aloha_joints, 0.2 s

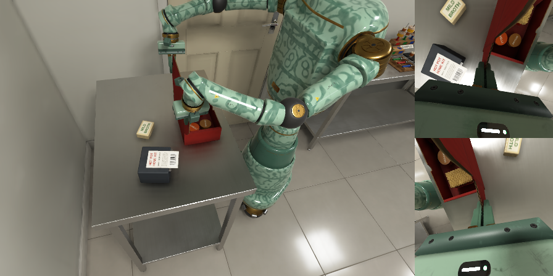R joints 80 34 -77 70 120 -95 -20, 573 -190 191, 6 30 -95, 99 -14 1, 2. L joints 71 17 -51 58 107 -114 -20, 591 129 191, 2 -31 -95, -100 -3 -1, 2. Torso joints 456. Base. Camera 750 699 809, -25 -59 -77, -95 32 7
[1.234, 0.302, -0.896, 1.014, 1.871, -1.984, -0.343, 0.02, 1.403, 0.593, -1.345, 1.218, 2.090, -1.656, -0.348, 0.02, 0.456, 0.000, 0.000, 0.000]

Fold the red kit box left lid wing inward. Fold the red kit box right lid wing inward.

[1.184, 0.380, -0.919, 1.211, 1.816, -1.911, -0.067, 0.00, 1.400, 0.661, -1.377, 1.378, 1.995, -1.552, -0.076, 0.00, 0.456, 0.000, 0.000, 0.000]
